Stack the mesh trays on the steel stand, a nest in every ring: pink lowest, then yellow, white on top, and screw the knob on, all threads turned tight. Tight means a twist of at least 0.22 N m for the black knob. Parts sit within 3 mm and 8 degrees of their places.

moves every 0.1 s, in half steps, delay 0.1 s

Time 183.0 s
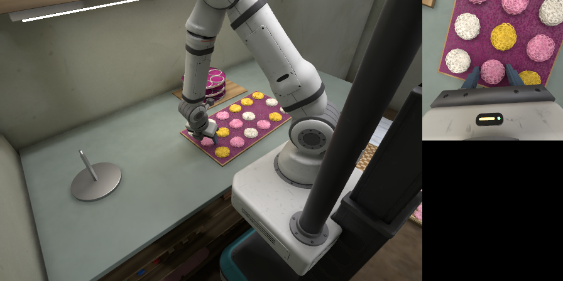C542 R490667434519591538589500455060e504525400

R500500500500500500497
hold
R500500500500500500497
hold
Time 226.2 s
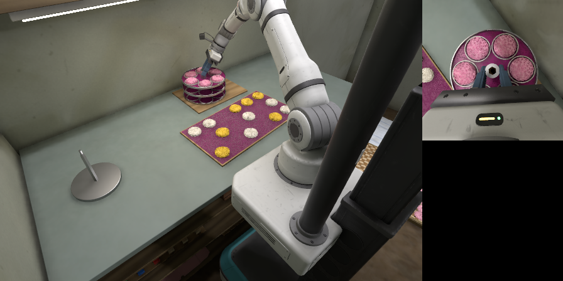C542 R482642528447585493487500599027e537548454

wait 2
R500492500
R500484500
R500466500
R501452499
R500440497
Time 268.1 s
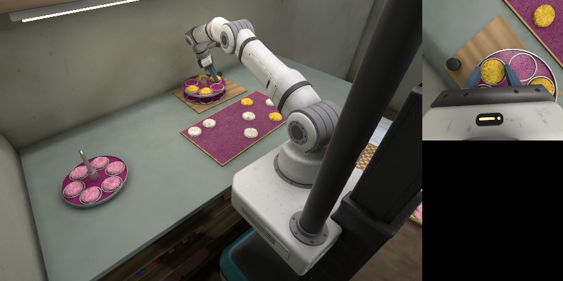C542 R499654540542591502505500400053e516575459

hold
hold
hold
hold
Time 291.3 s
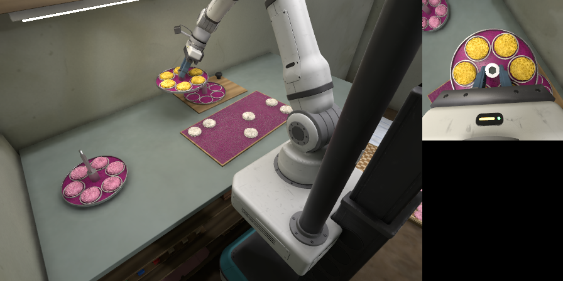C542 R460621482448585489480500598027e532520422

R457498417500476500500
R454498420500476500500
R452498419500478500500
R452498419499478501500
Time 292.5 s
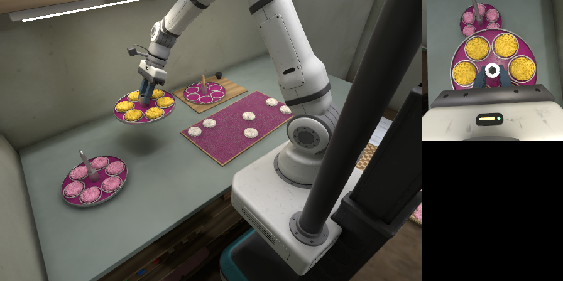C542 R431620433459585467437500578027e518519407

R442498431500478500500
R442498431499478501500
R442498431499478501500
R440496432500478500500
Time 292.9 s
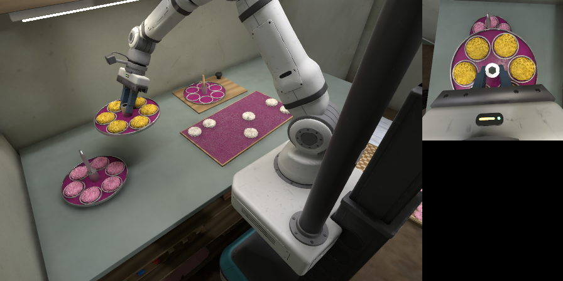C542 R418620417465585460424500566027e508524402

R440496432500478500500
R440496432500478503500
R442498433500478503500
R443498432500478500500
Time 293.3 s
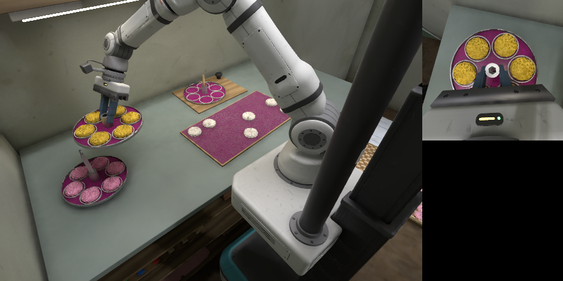C542 R407620405471585455416500555027e501528399

R445498436500480500500
R448500442499482501500
R458500451499486501500
R466502461500490500500
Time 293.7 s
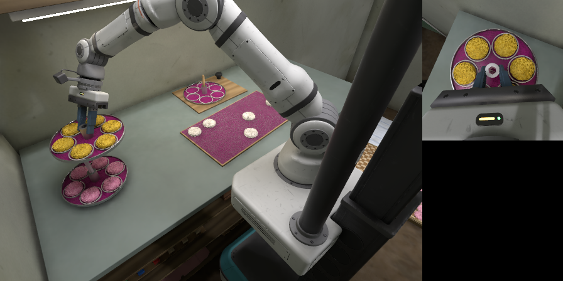C542 R395620392478585452409500542027e491535395

R476500473500494500500
R487500485499496501500
R495498493
hold
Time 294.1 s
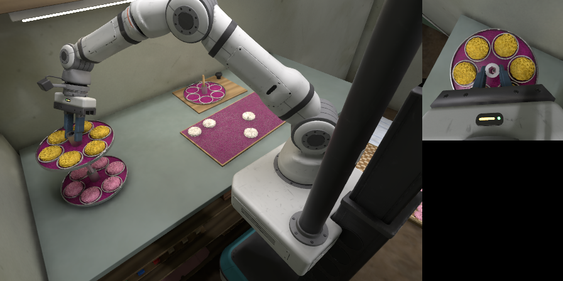C542 R390621386481585450407500536027e486540393

hold
R500498500
hold
hold
hold
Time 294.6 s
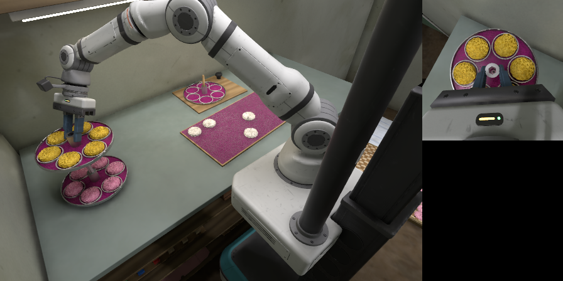C542 R390621385481584450407500536027e486540393

R501506501
R501514501500502500500
R501528501
R499534501500504500500
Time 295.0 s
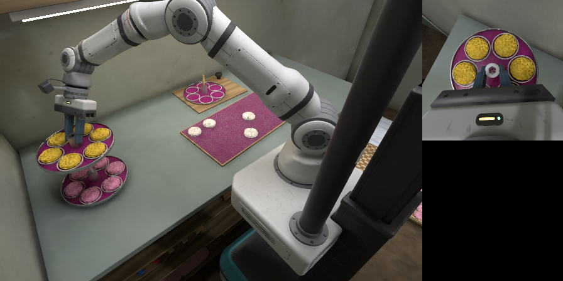C542 R390623385480585450407500537027e486540393

R499546501500504500500
R500554500500504500500
R503560500
R500560500
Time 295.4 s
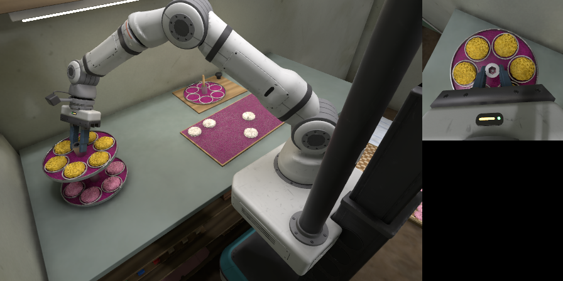C542 R390634385479585451408500539027e484543394

R500560500
R500560500
R501554501
R501544501
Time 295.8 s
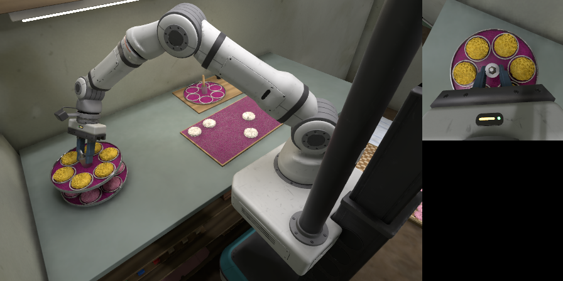C542 R390646385479585451408500539027e480548395

R501530501
R500518500
R501508499
hold
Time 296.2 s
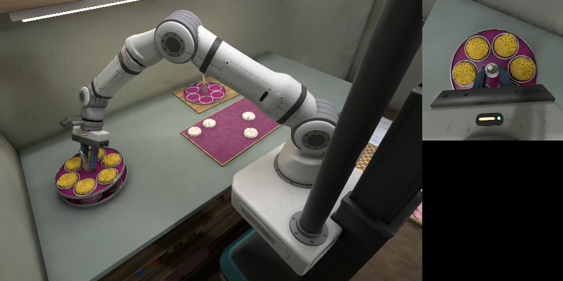C542 R390652386479585451408500539027e478552395

hold
R500502500500500500517
hold
hold
hold
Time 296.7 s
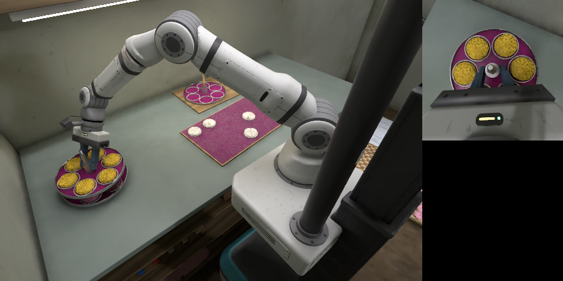C542 R390653386479585451408500539037e478552395

hold
hold
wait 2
R505490510
R512478525
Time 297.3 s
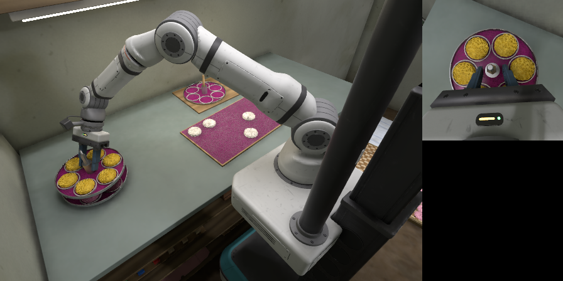C542 R390653386479585451408500539044e478552395

R523458548500498500500
R536444568500494500528
R555448580503482500500
R573464580504470498500
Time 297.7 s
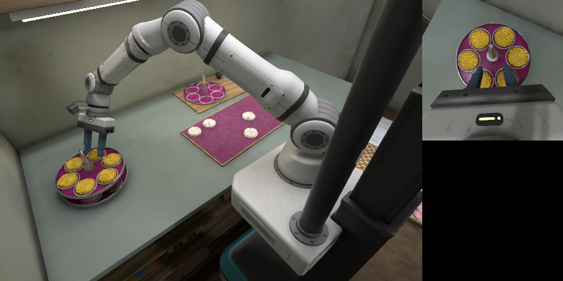C542 R395644396480585450407500537050e482547399

R590490574504462498500
R599508566504458498500
R608520560504458498500
R606522559507458498500
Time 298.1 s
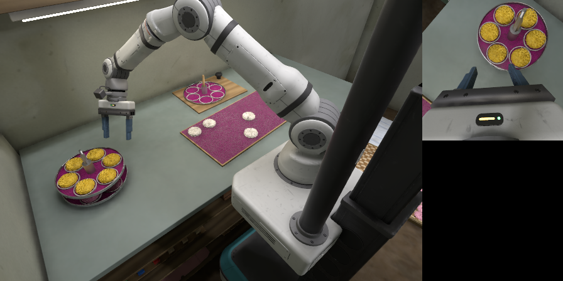C542 R413642411494586449401499511072e488543407

R606524559507458498500
R606524559506458500500
R608524560506458500500
R608522560506458500500
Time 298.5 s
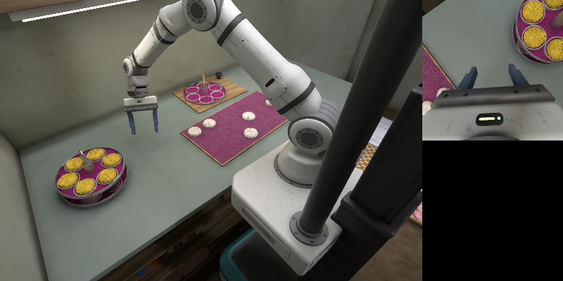C542 R435647423508588453402499482072e494540413

R606522559506456500500
R606522559506456500500
R605522560506458500500
R605522560504460501500
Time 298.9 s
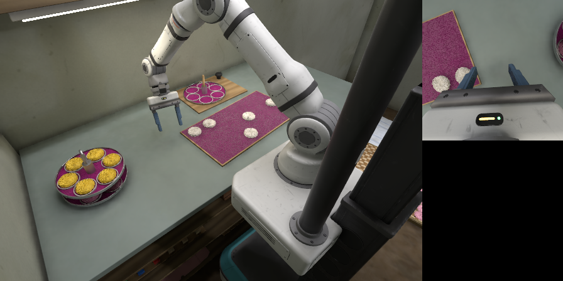C542 R459652437521589461413499451072e502536419

R593526555504462501500
R577528546504468501500
R549528529504478501500
R526524513503488500500
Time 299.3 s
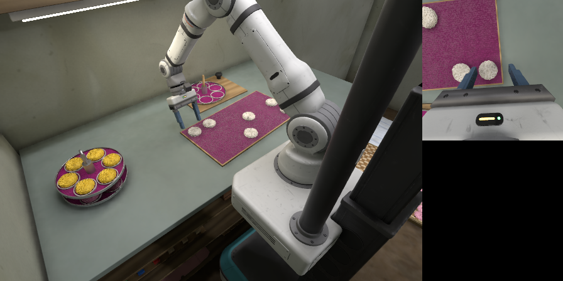C542 R474656446528590467425499434072e506535422

R509516505
hold
hold
hold
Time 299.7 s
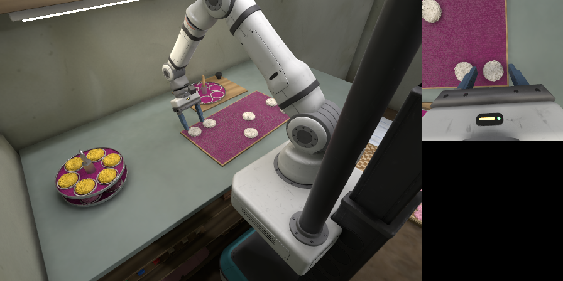C542 R476659447529591469427500432072e506536424

hold
R500510500500500500497
R501520501
R501532501
R500534503500500500497
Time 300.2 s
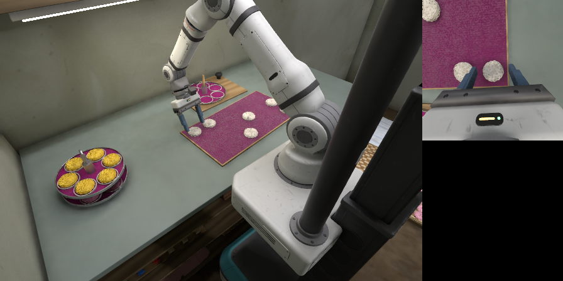C542 R476661447529591469427500432069e505538424

R500530500
R500520500500500500497
R500510500
hold
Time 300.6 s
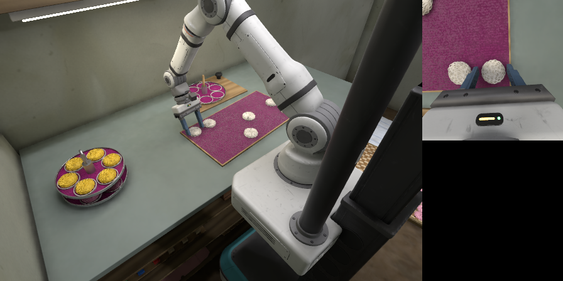C542 R476667447529590469427500431063e503541426

hold
R500498500500500500497
hold
R500500500500500500497
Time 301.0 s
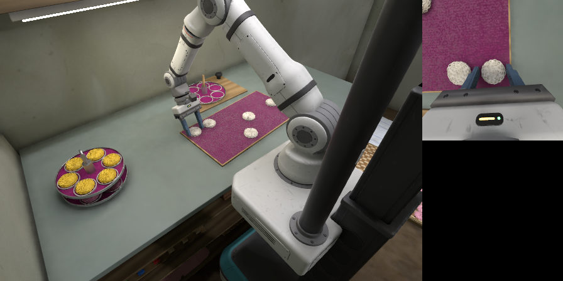C542 R476667447529590469427500431060e502541427

hold
R500500500500500500497
hold
R500500500500500500497
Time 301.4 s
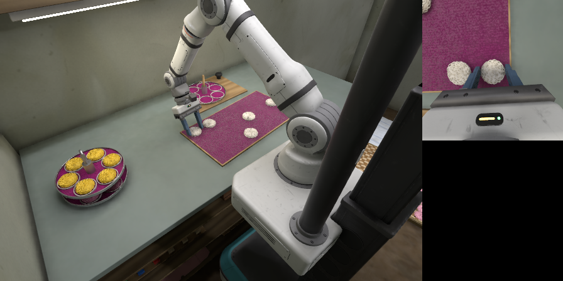C542 R476667447529590469427500431056e502541427

hold
R500500500500500500497
hold
R500500500500500500497
hold
hold
R500500500500500500497
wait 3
R500486500
R502470504
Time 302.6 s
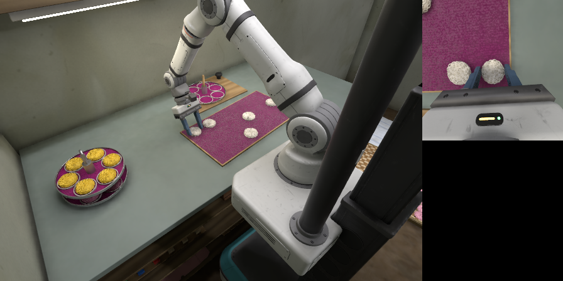C542 R476667447529590469427500431053e503541427

R500454527501488501500
R500452554500476500500
R495466582500466500500
R496486596500462500500
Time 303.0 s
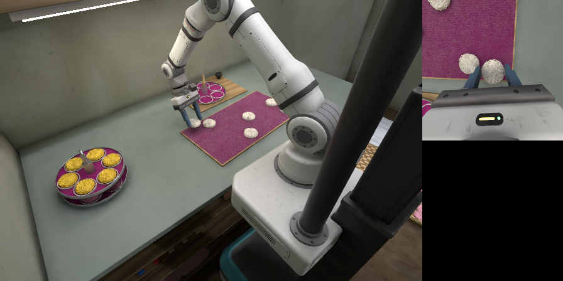C542 R475659454532591472435500424053e505539426

R495496604500458500500
R494498605501458499500
R494498605501458499500
R494498605501460499500
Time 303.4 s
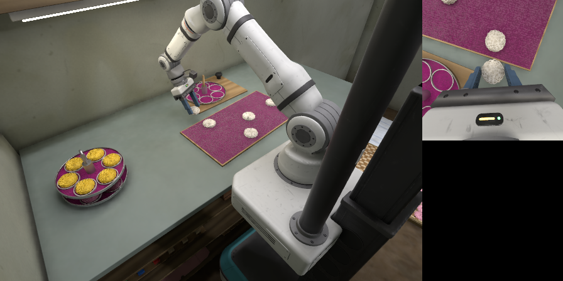C542 R474658476539591482459500409053e503546433

R495498606501460501500
R492496607501458501500
R492496607501458501500
R492498604501460499500
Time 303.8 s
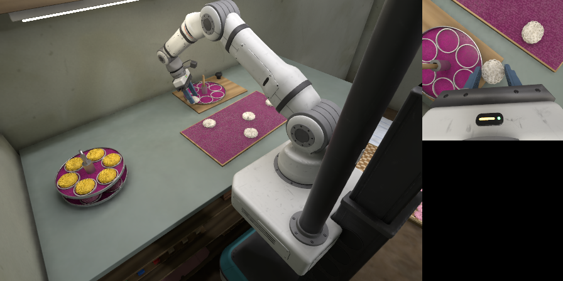C542 R472657497542591494487499401053e502556440

R494504592501464499500
R494510578501468501500
R497514551501478501500
R498516528501488501500
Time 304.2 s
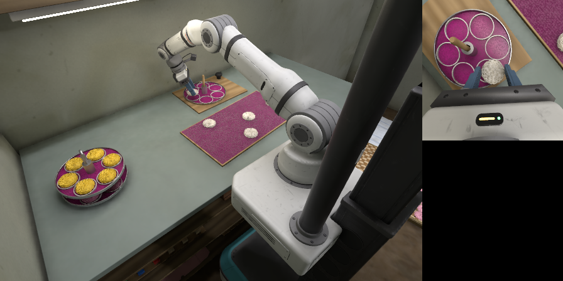C542 R471658515542591504511499401053e501567446

R499512510
R499506504
hold
R500500500501500499500
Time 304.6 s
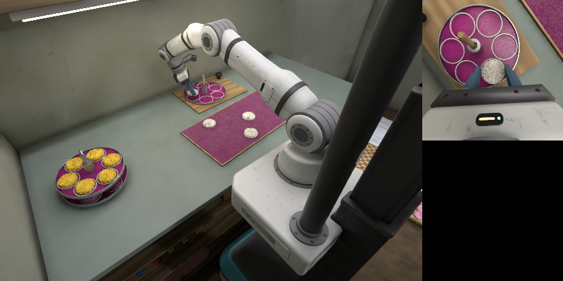C542 R471660517541591505514500401053e501571448

hold
hold
hold
R500508500
R501516501
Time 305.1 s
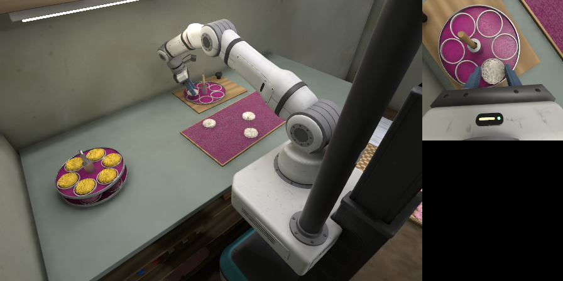C542 R471660517542591506514500401053e501571448

R501522501
R501522501
R501520501
R501514501500500500508
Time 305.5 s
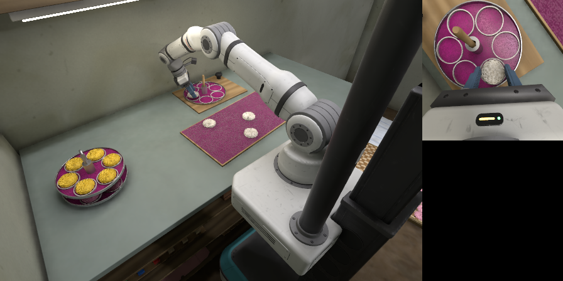C542 R471664518542591506514500401053e500574448

R500508500
hold
hold
hold
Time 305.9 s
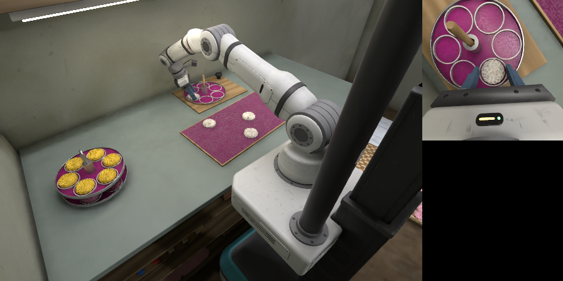C542 R471667518542591506514500401061e500575449

hold
R500486500
R503472497500498500511
R509458476500494500500
R519456450500488500500
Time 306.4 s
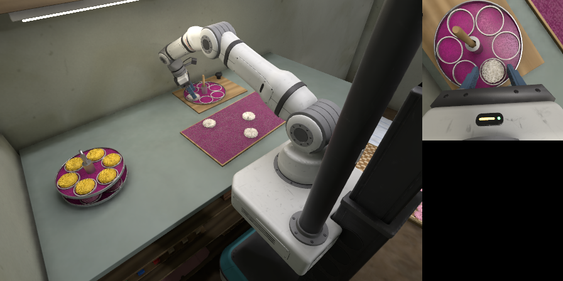C542 R471663517542591506515500401069e501573448

R526466424500482500500
R534482406500478500500
R535494396500478500500
R536494395500478500500
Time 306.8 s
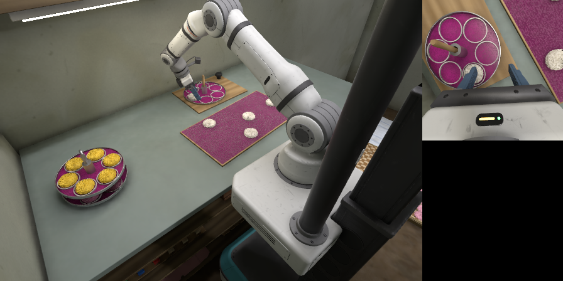C542 R478657499540591513530501404072e505548436

R535494396499478499500
R536496398497478500500
R536496398497478500500
R536496401500478500500
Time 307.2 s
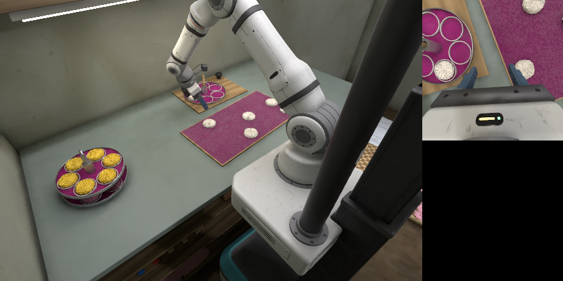C542 R484657481538591518543500410072e508537427

R531502412500482500500
R525510428499486499500
R515516454499490499500
R507516477
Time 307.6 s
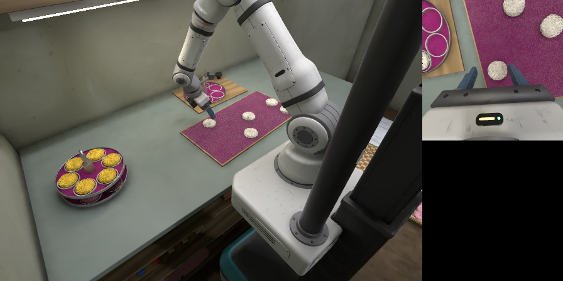C542 R490657464536591523554500416072e511528417

R502510491
R501506499
hold
R500500500
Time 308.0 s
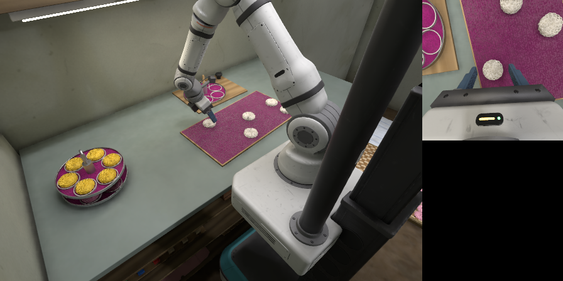C542 R491659462535591523555500416072e510528416

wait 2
R500508500500500500497
R501518501
R501530501500500500497
R503534503500500500497
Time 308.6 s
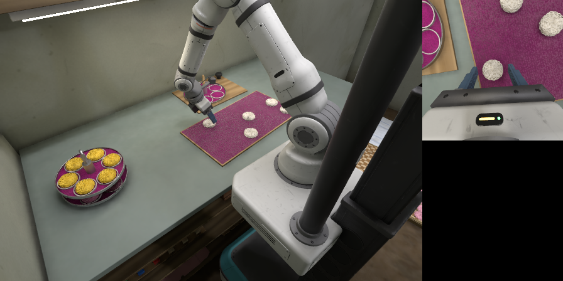C542 R491661462535591523555500416069e509529417

R501530501500500500497
R501520501500500500497
R500510500500500500497
hold
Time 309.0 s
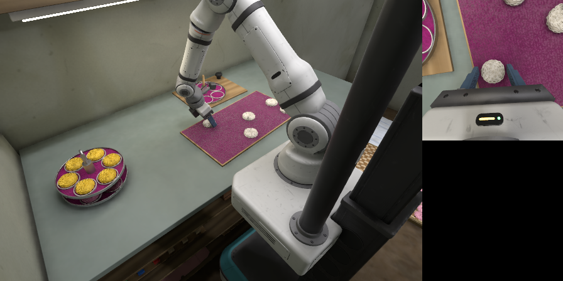C542 R491667463535591523555500416063e507533420

hold
R501498499500500500497
hold
R500500500500500500497
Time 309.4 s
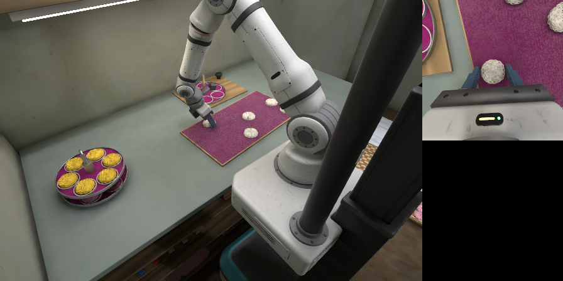C542 R491667463535591523555500416059e506533420

R500500500
R500500500500500500497
hold
R500500500500500500497
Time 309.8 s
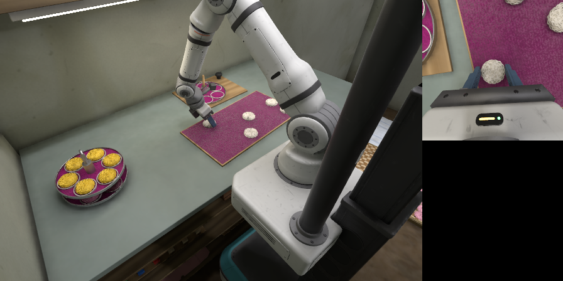C542 R491667463535591523555500416055e506533420

R500500500500500500497
hold
R500500500500500500497
hold
R500498500500500500497
R500486500
R502472504500498500500
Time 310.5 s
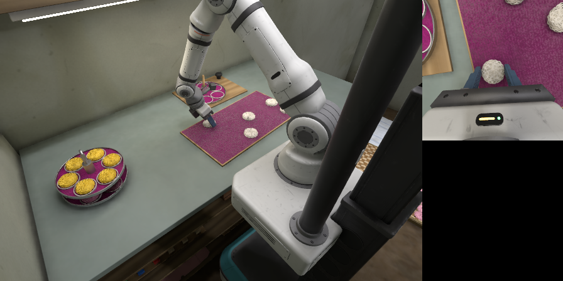C542 R491667463535591523555500416053e506533420

R500456524500492500500
R498450550500484500497
R494462581500474500500
R491482602500468500500
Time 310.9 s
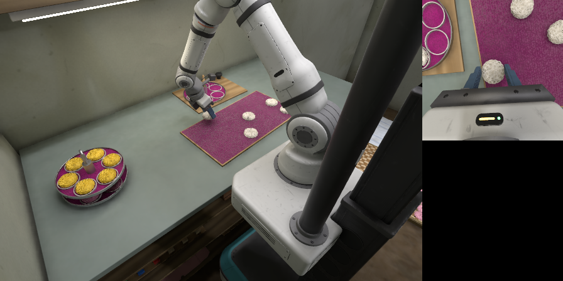C542 R491659469533591525561500421052e511529419

R490494612500466500500
R490496615500466500500
R491494614503466500500
R491496611503468500500
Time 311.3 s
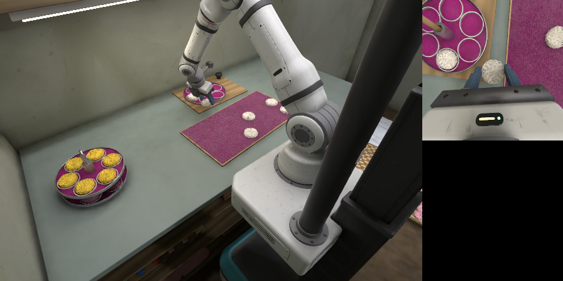C542 R489657492527591532578499437052e514532426

R490502597501472501500
R491508578500476500500
R495514550500484500500
R497516527503492500500
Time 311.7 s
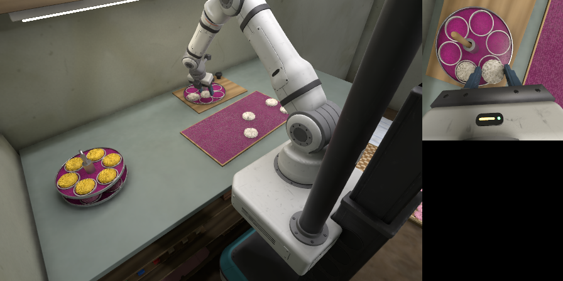C542 R487658510520591536588499453052e515538435

R499512510
R499504501501498501500
hold
hold
